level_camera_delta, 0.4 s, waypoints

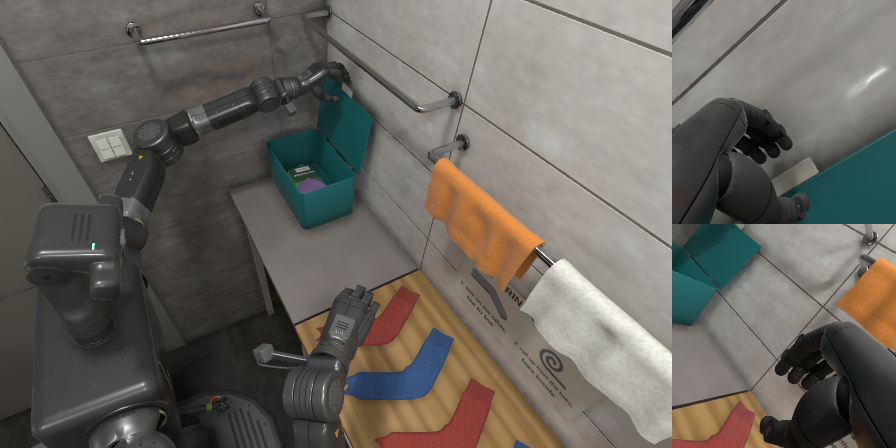R 27 671 388, 21 83 52, 31 -56 77, 41, tips 14 19 124, 21 75 125, 4 75 125, -12 75 121, -28 77 109. L 14 538 1037, 73 58 36, -52 81 -26, 44, tips 15 -18 124, 21 -77 125, 4 -77 125, -13 -78 122, -27 -80 109. Base. Camera 1755, 0 73 69, 100 0 0

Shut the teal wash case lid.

R500500500500500500501t500500500i500500500m500500500r500500500l500500500 L512505506501500499501t500501500i500500500m500501500r500500500l500499500 B500500500
